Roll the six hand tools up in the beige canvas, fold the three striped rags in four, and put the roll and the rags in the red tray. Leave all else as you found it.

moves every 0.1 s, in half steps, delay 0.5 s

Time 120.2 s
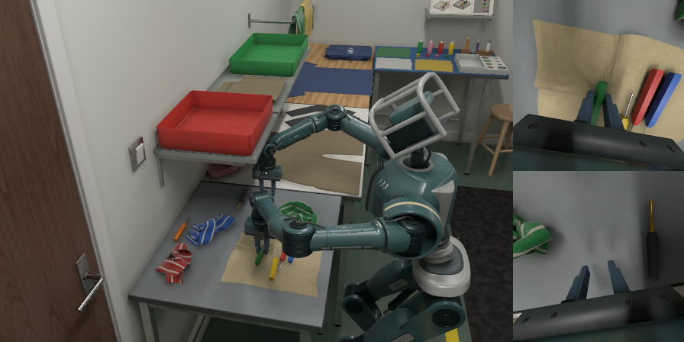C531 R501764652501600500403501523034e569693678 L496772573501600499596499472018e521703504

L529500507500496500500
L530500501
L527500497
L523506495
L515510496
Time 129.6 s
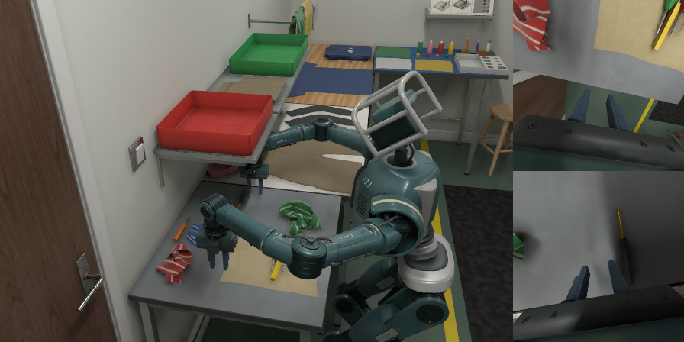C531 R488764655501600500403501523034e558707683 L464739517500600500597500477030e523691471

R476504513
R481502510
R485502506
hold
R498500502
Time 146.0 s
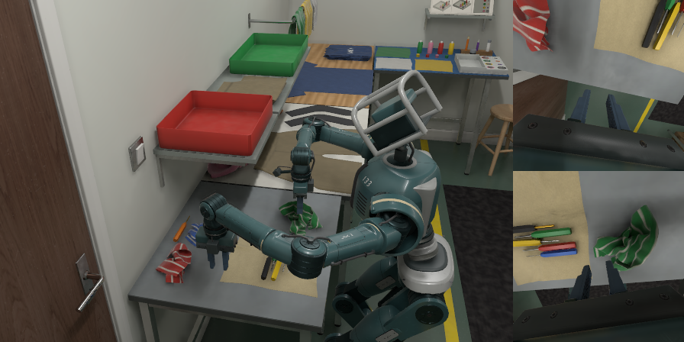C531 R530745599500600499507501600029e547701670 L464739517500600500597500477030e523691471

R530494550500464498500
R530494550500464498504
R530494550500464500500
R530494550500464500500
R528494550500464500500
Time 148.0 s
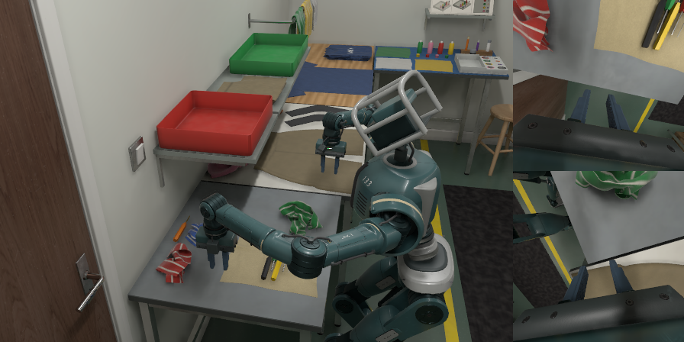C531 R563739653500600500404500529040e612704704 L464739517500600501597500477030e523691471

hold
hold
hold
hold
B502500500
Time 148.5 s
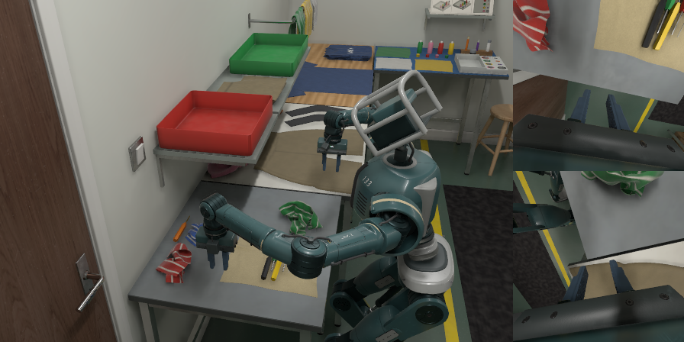C531 R564738655500600500403500523040e617703704 L464739517500600500597500477030e523691471

B503500500
R498500500 B504499500
B505499500
B506500500
B506500500
B507499500
B508499500
B509499500
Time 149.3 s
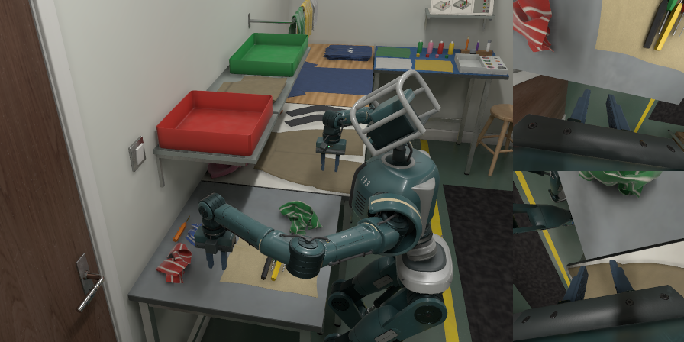C531 R563738655500600500403500523040e616703704 L463739517500600501597500477030e522691471

B509499500
B509499500
B510499500
B510499500
B510499500
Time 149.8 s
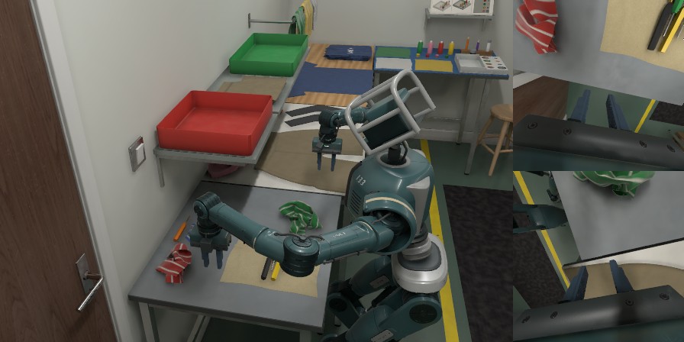C531 R559738656500600500403500523040e612703705 L459739518500600500597500477030e519691472

B510499500
B511499500
B511499500
B510499500
B510499500
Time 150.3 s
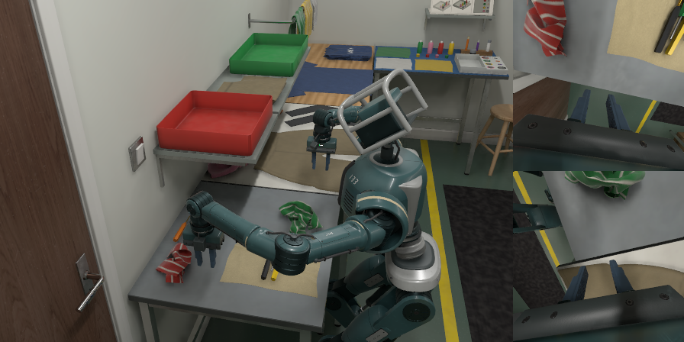C531 R554738658500600500403500523040e607703707 L454739520500600500597500477030e514691474

B510499500
B509499500
B509499500
B508499500
B507500500
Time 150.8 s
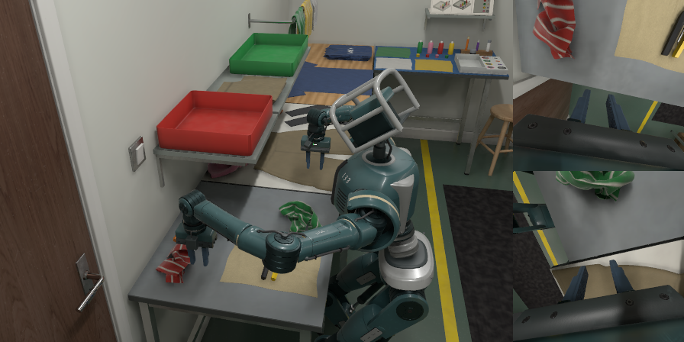C531 R548738660500600500403500523040e602703709 L449739522500600500597500477030e508691476

B507500500
B506499500
B505499500
B504500500
B504500500
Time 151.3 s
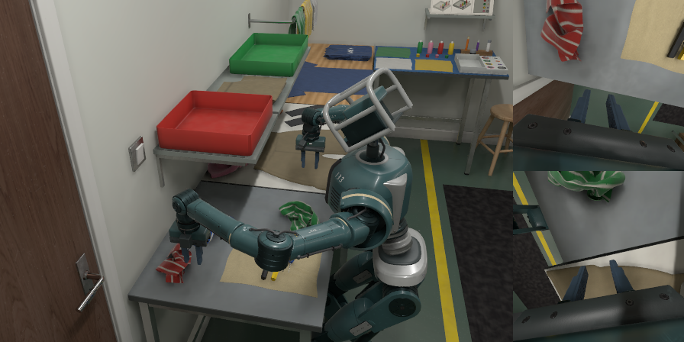C531 R543738662500600500403500523040e597703710 L444739523500600500597500477030e503691477

hold
B501500500
hold
hold
hold
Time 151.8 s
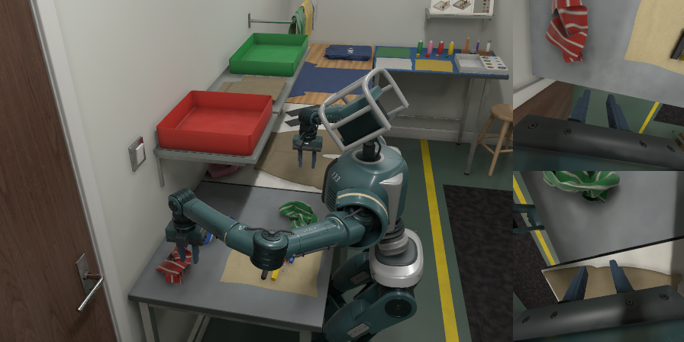C531 R541738662500600500403500523040e594703711 L441739524500600500597500477030e500691478

hold
hold
hold
hold
hold
hold
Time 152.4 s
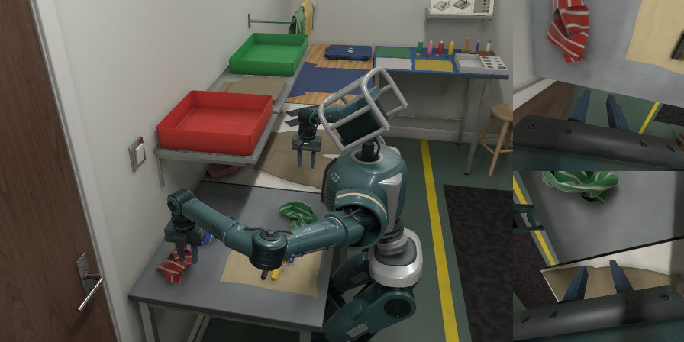C531 R540738662500600500403500523040e593703711 L441739524500600500597500477030e500691478

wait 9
L500500502
L497502512504500502500
L493506525507502505500
L491508539511502509500
L488510549515502512500
L488512555516502514500
L485514561518502514500
L484514565520502514500
L484514567520502514500
L484512565520504516500
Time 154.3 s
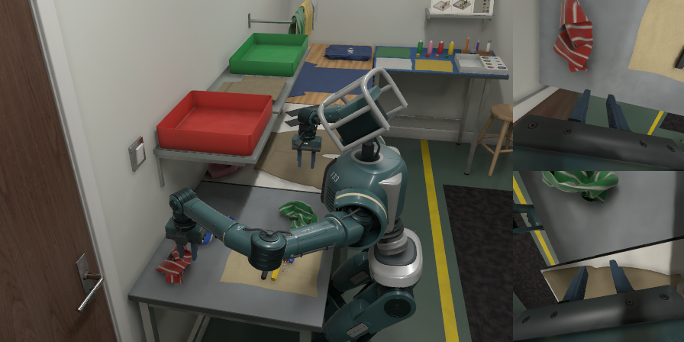C531 R540738662500600500403500523040e593703711 L439740531495600507597506476030e499692479

L482512564518504516500
L483512562513502512500
L481514560509500507500
L479516558e479502540
L479516556e476496550
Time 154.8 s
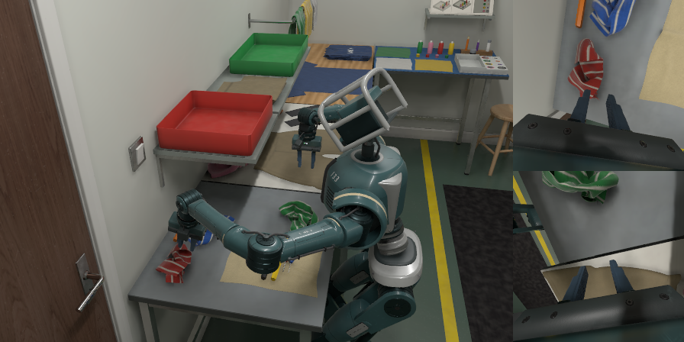C531 R540738662500600500403500523040e593703711 L435744548482595525594523477030e497696481

L479514556e476502554
L477516558
L477516556
L479516556
L479514556
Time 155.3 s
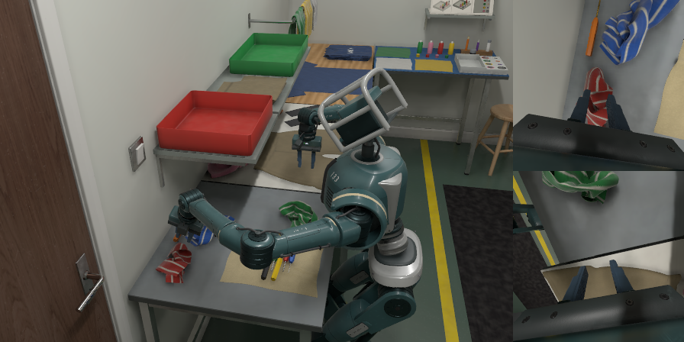C531 R540738662500600500403500523040e593703711 L430747565476591534592532478030e493698488

L480516554
L480514550
L483512544
L486510537
L489508525
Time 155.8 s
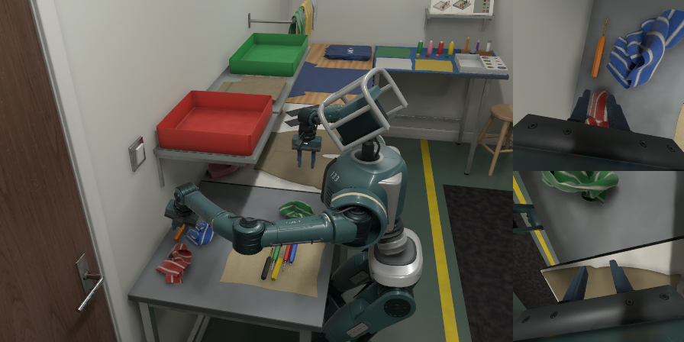C531 R540738662500600500403500523040e593703711 L424752580476591534592532478030e487700504

L494502513
hold
hold
L500500498
hold
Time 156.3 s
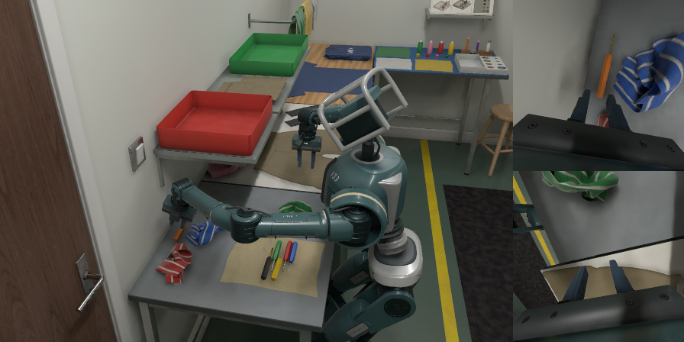C531 R540738662500600500403500523040e593703711 L419755593476591534592532478030e485703519

L500506500498500500500
L500512502496500498500
L500518502495500495500
L500522504495500495497
L498526502493500495500
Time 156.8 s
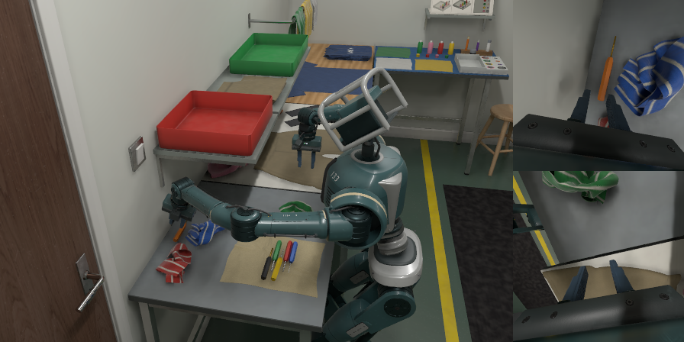C531 R540738662500600500403500523040e594703711 L419755594476591534592532479030e485703521

L498528504493500495500
L498526504493498495500
L500522502493498495500
L500518502495500495500
L500514500
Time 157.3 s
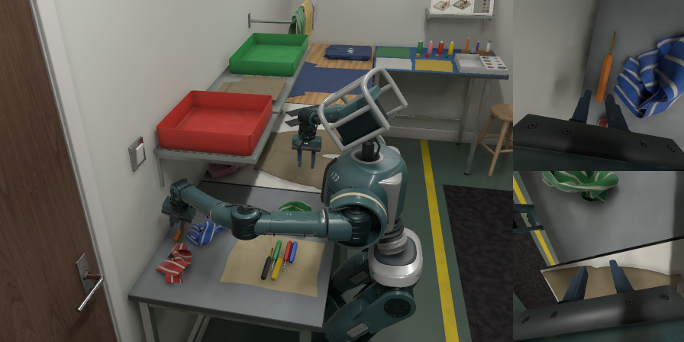C531 R540738662500600500403500524040e594703711 L419760594479593530593529477027e485704525

L500506500498500500500
hold
hold
hold
hold
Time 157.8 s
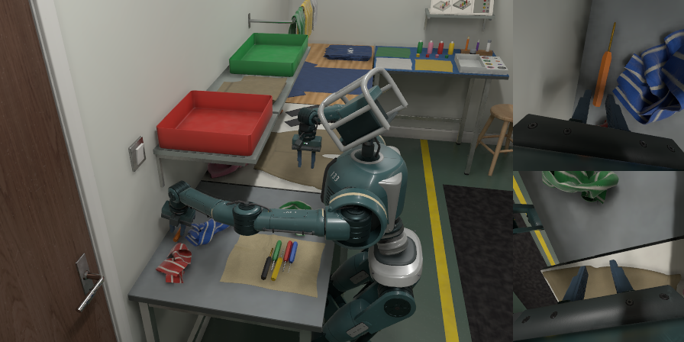C531 R540738662500600500403500523040e594703711 L418766595483596524594523476027e486707534

L500502500
L500504500
L498506500
L498506500
L500508502
L500510502
L500510502
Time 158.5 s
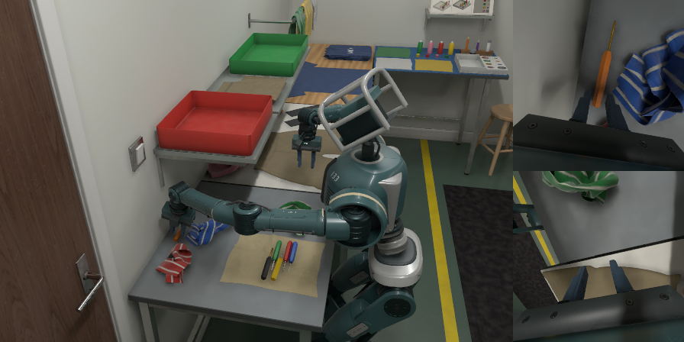C531 R540738662500600500403500523040e594703711 L418766595483596524594523476027e486708534

L500510500
L498510500
L498510500
L500510502
L500510502
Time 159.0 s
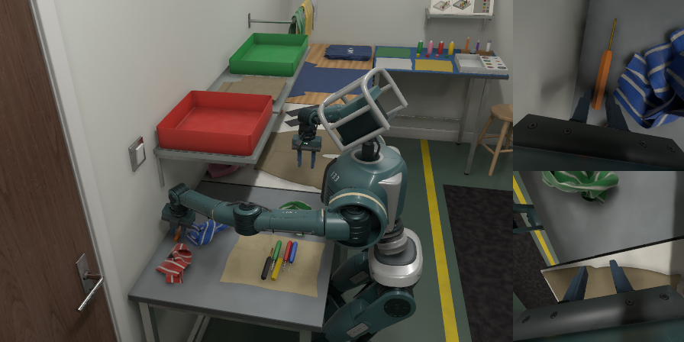C531 R540738662500600500403500523040e594703711 L418769595483596524594523476027e486709535

L500500500
hold
hold
hold
hold
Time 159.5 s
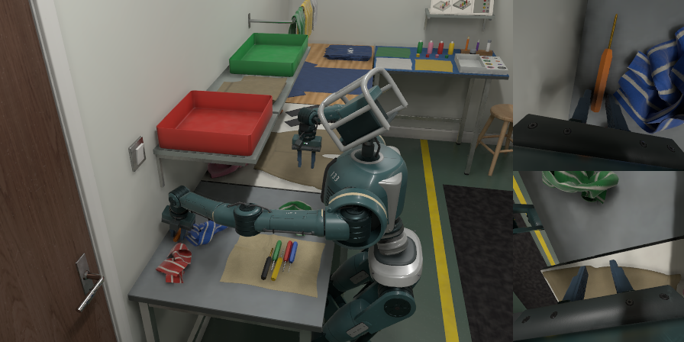C531 R540738662500600500403500523040e594703711 L418771595483596524594523476027e486710536

hold
L500500502500500500496
hold
L500502502
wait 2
L500500500500500500496
hold
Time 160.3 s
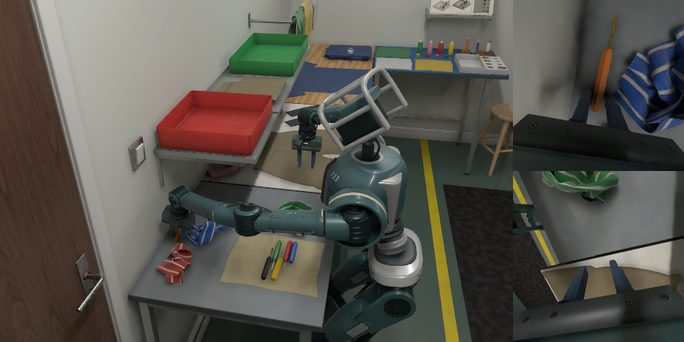C531 R540738662500600500403500523040e594703711 L418771595483596523594523476025e486710537

L498502500
hold
hold
hold
L500502500500500500496
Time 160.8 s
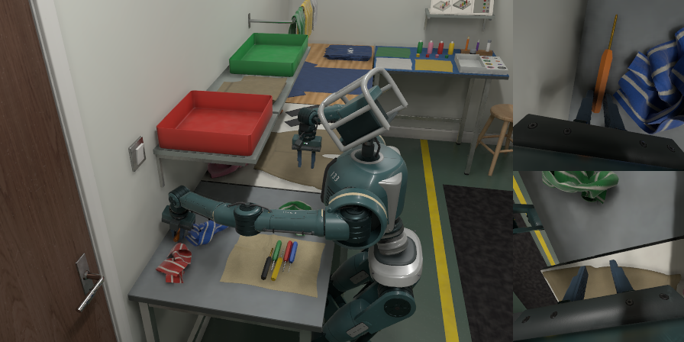C531 R540738662500600500403500523040e594703711 L418771596483596523594523476019e486710537

hold
L500502500500500500496
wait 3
L500494498
L502486498
L502476496
L504476496
L502478496
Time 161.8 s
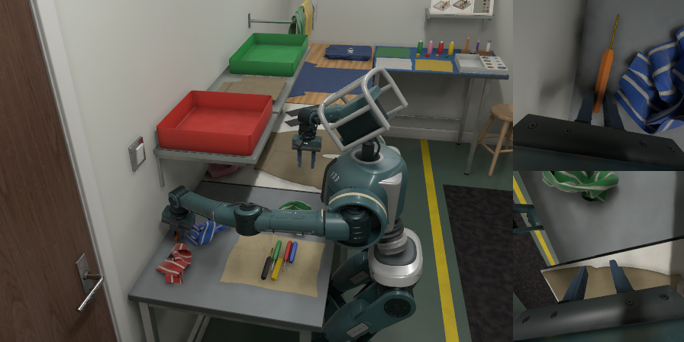C531 R540738662500600500403500523040e594703711 L418771595483596523594523476018e486711537

L502482498
hold
hold
hold
L501488492
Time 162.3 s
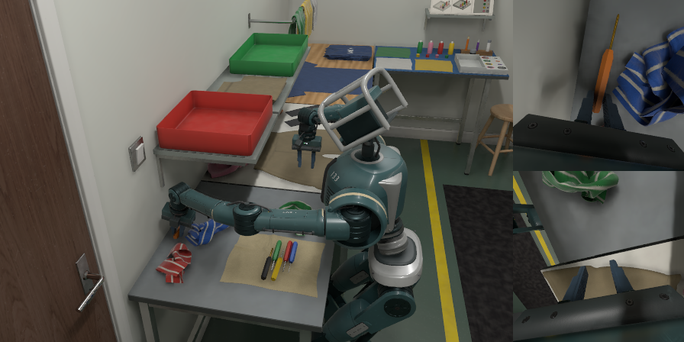C531 R540738662500600500403500523040e594703711 L418767595483596523594523476018e486708535

L504474482
L506462468
L511456457
L521458444
L529462437
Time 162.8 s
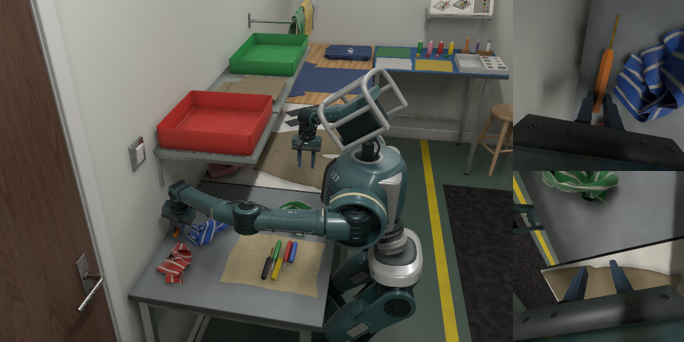C531 R540738662500600500403500523040e594703711 L419765594483596523594523476018e485707534

L545472441500500496500
L560482451499500490500
L573490462497498488500
L580496471498498486500
L583502475498500484500
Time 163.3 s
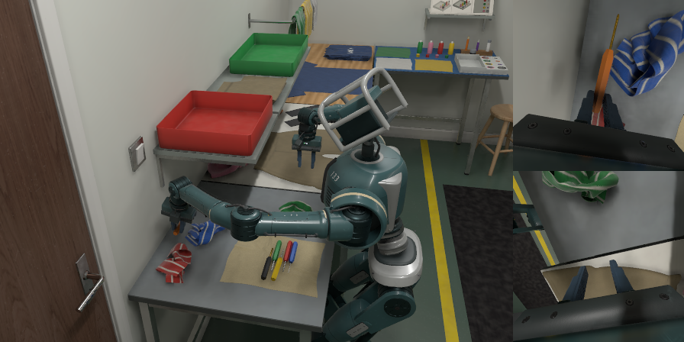C531 R540738662500600500403500523040e594703711 L422754583482596523594523476018e485701519

L583502475498500484500
L583500477496500483500
L585500478496498485500e519490460
L584500484497498488500
L582500491499500490500
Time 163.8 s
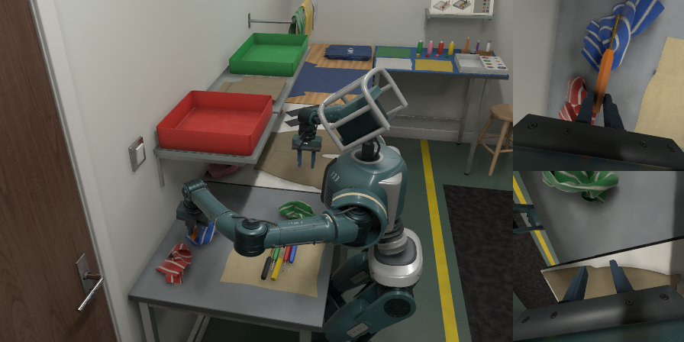C531 R540738662500600500403500524040e594703711 L441751571491597522596514477018e488698499

L575500499
L568500504
L552498506
L536498504
L518500502
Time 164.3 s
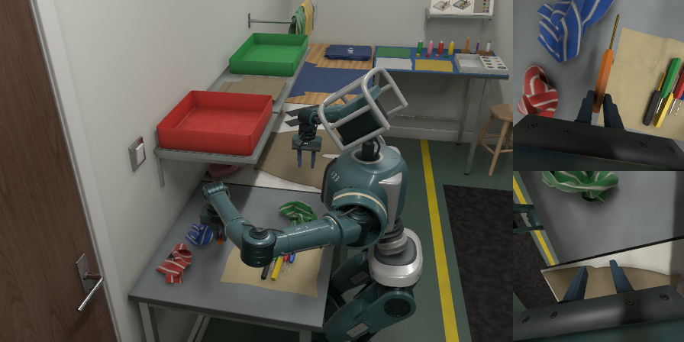C531 R540738662500600500403500523040e594703711 L464751565503598519597502477018e493696487

hold
hold
hold
B495504500
B486511499
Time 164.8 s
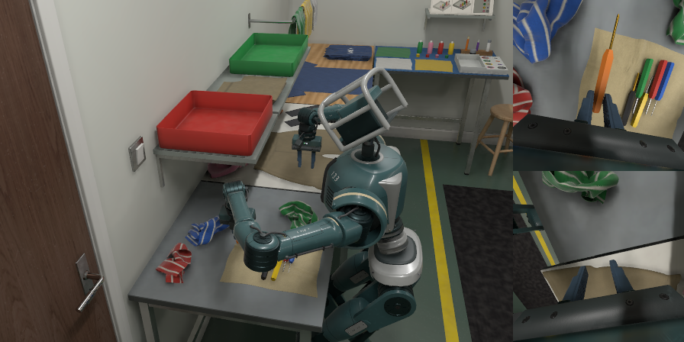C531 R540738662500600500403500523040e594703711 L478751566504598519597500477018e496696483

B476519498
B468525497
B462529497
L502500500 B458531497
B458532497
B461530497
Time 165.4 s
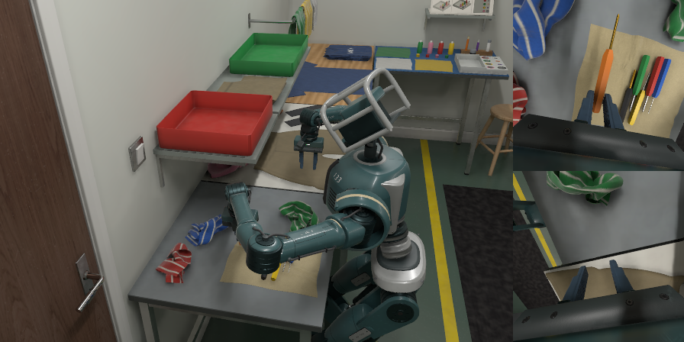C531 R543739659500600499403500524040e596703709 L481751563505598519597500477018e498696481

B465527497
B472521498
B481515499
B491508499
hold
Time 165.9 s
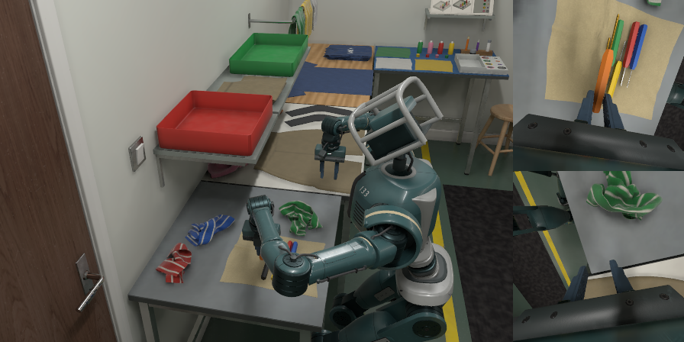C531 R562738638500600500403500525040e614703689 L499751543504598519597500476018e513696462

hold
hold
hold
hold
hold
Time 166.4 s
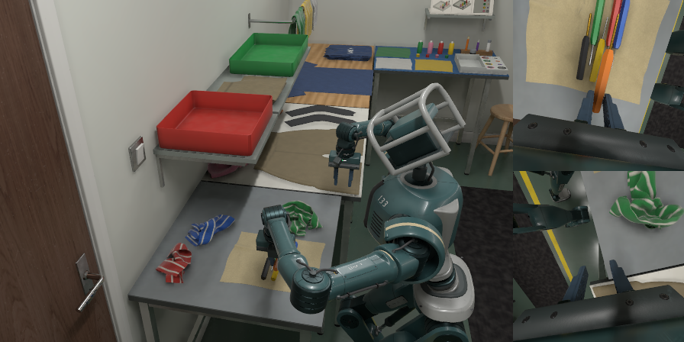C531 R572738627500600500403500525040e626703675 L508751532505598519597500475018e524696449

L507508507
L514518516
L521528525500498500500
L525532527
L523530525500498500500
L518522518
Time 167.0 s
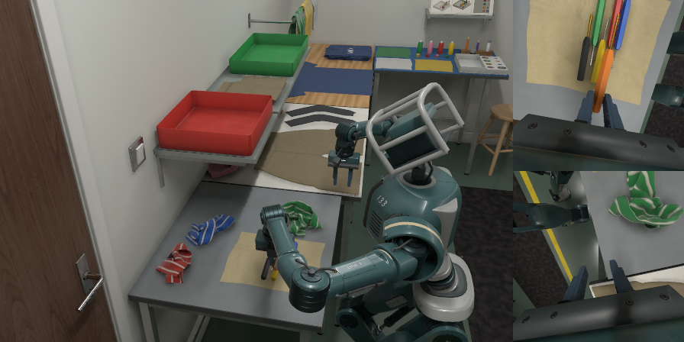C531 R571738628500600500403500525040e625703676 L508751533505598519597500475018e523696449

L509512509
hold
hold
L502506500
L502516500
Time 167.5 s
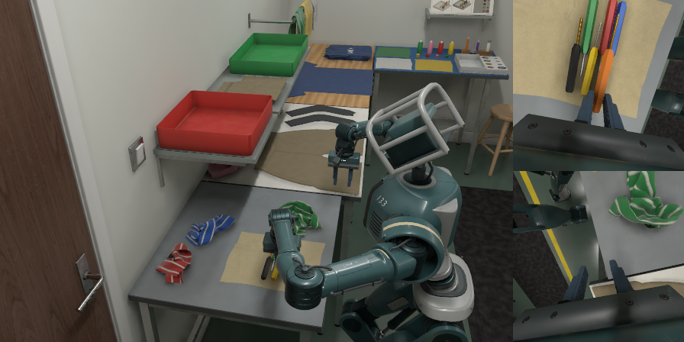C531 R571738628500600500403500525040e625703676 L514758539504598519597500477018e521699454

L502526498
L502528498
L502524500
L502518500
hold
hold
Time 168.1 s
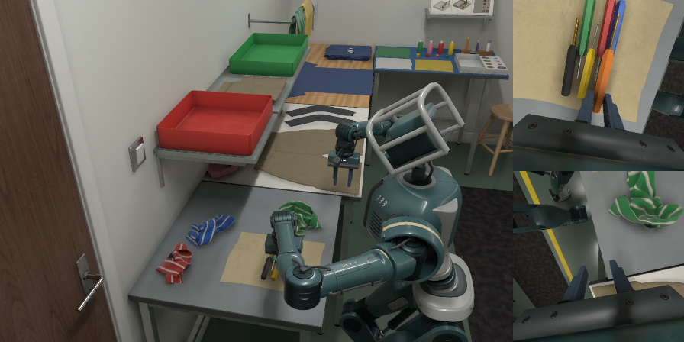C531 R571738628500600500403500525040e625703676 L515761540505598519597500477018e520700455

L500500500
hold
hold
L500502500
L500504500
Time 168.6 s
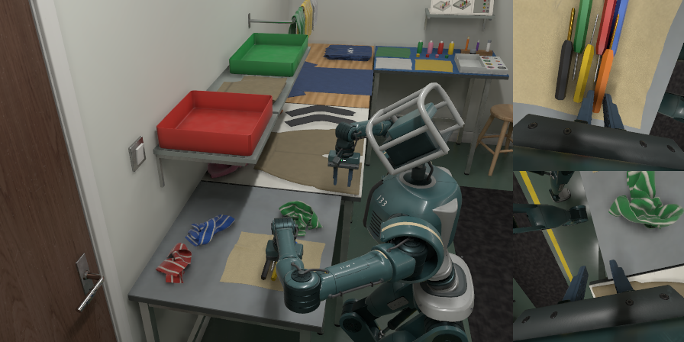C531 R571738628500600500403500525040e625703676 L515767540505598519597500477018e520703455

L500506500
L500508500
L500508500
L500506500
L500508500498500500500
L500508500
L500508500
L500508500
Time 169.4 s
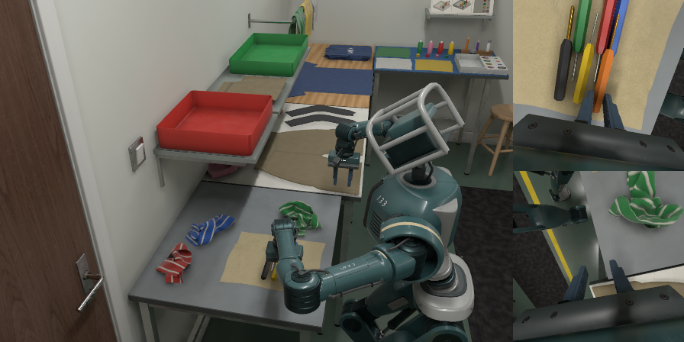C531 R571738628500600500403500525040e625703676 L515768539504598519597500477018e520704455

L500506502
L500504502
hold
hold
hold
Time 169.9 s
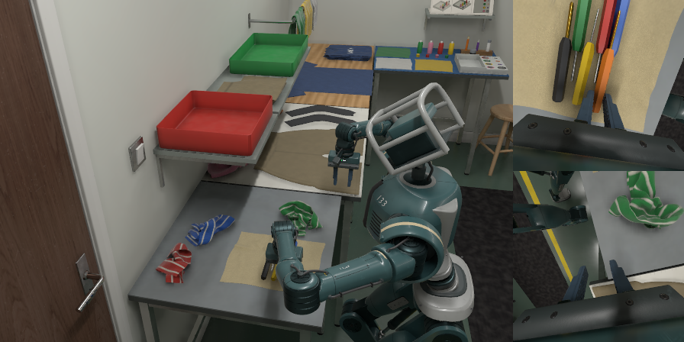C531 R571738628500600500403500525040e625703676 L515770540505598519597500477018e520704455

L500502500500500500510
L500502500500500500505
hold
hold
hold
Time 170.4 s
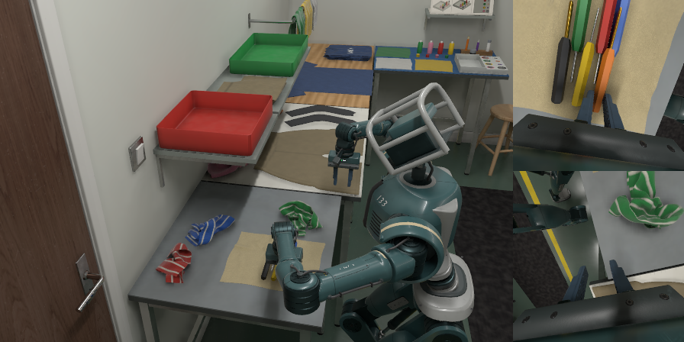C531 R571738628500600500403500525040e625703676 L515770540505598519597500477018e519705456

hold
L500492498
L500482498
L500474500
L500470504498500500517
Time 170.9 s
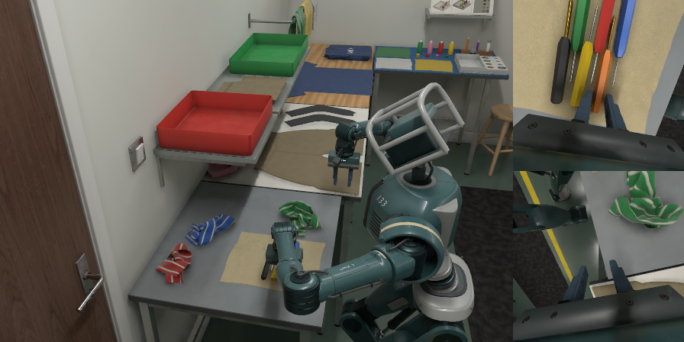C531 R571738628500600500403500525040e625703676 L515771540505598519597500477023e520705456

L498472516494500501500e492474521
Re500500500 L497478528492500503535e483476542
L494484536490500503500
L494488538490500503536
L494492536488498503500
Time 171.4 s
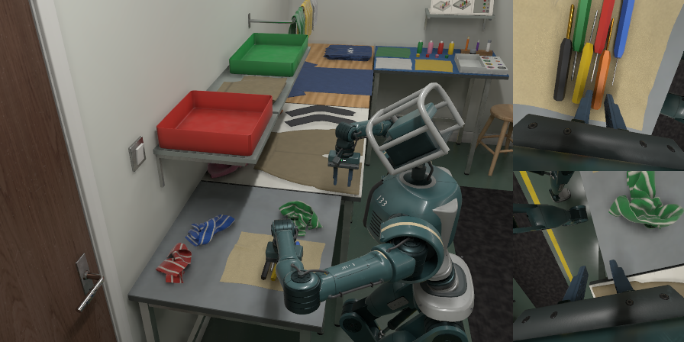C531 R571738628500600500403500525040e625703676 L515767540505598519597500477023e520703455

L494490538488498503533
L496492536490500503500
L494494532490500503522
L495494524492500503500
L498496516
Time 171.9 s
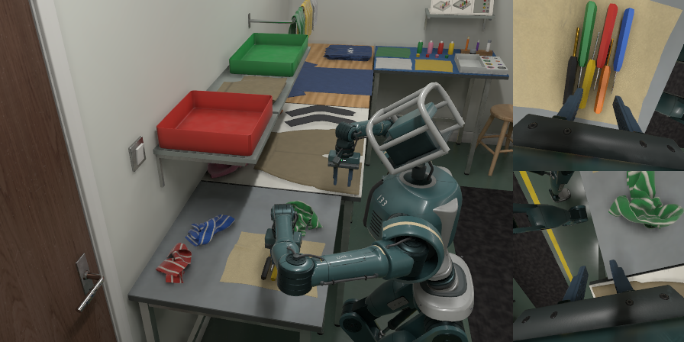C531 R571738628500600500403500525040e625703676 L514762547503599511597500477060e516698466

L499498508
L500500502500500500500
hold
hold
L500504502
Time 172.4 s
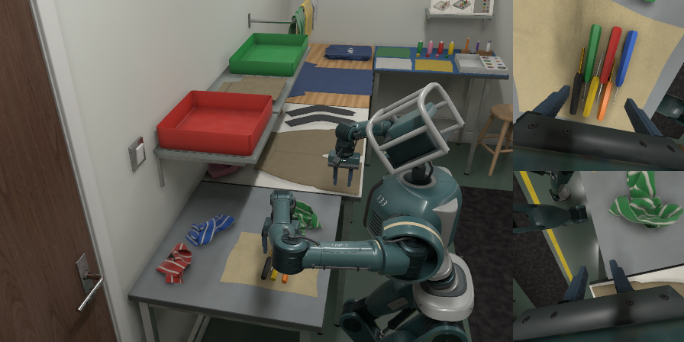C531 R571738628500600500403500525040e625703676 L512760556500600500597500477100e514696481

L502508504500500500505
L501512506
L501514508500500500508
L501516510
L503516510
L503518508
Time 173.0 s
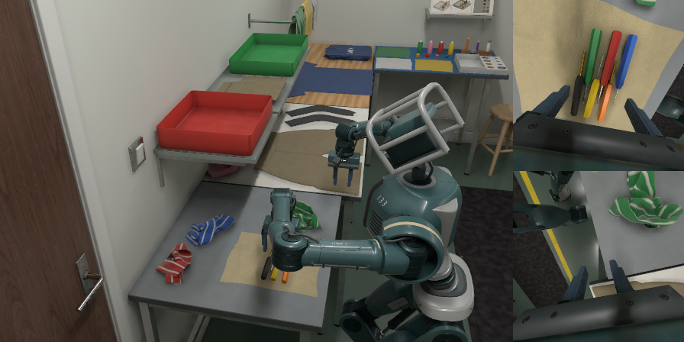C531 R571738628500600500403500525040e625703676 L512760557500600500597500477100e513696482

L501520506
L502522504
L500522502
L500520500
L500518500
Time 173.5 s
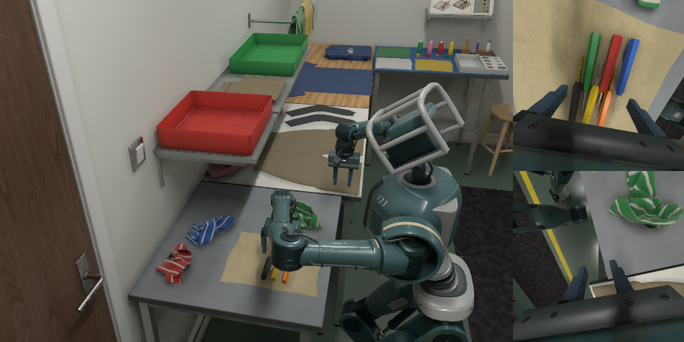C531 R571738628500600500403500525040e625703676 L513764559500600500597500477108e513698485

L500514500
L500508500
hold
hold
L500500500
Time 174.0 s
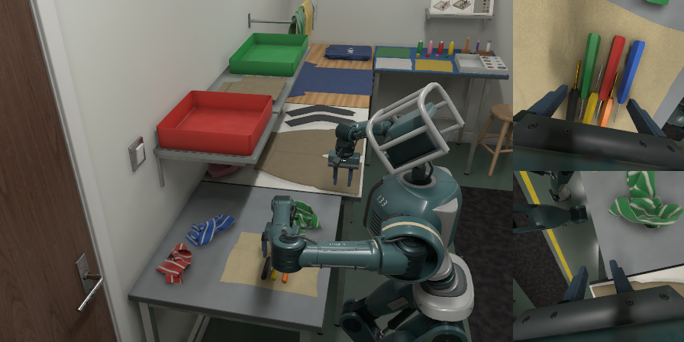C531 R571738628500600500403500525040e625703676 L513769560500600500597500477108e513701486

hold
L500500500500500500497
L500500500500500500496
L502500500
L502500500500500500497
hold
L502500500500500500497
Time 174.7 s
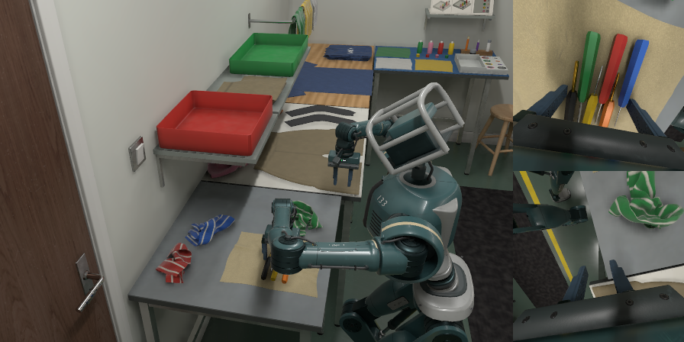C531 R571738628500600500403500525040e625703676 L513771560500600500597500477108e513702486

hold
L502500500500500500497
hold
L502500498500500500497
hold
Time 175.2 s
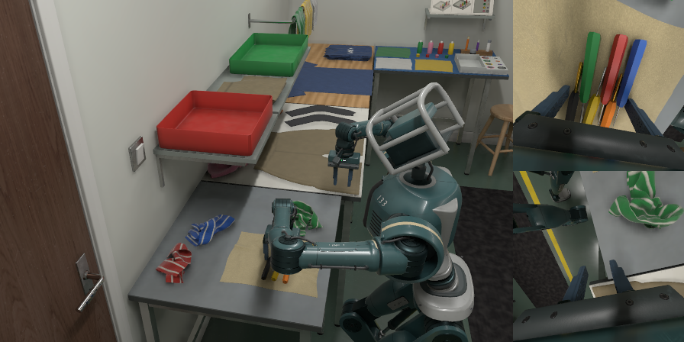C531 R571738628500600500403500525040e625703676 L513771560500600500597500477101e513702486

L500500500500500500497
hold
L500500500500500500497
hold
L500500500500500500497
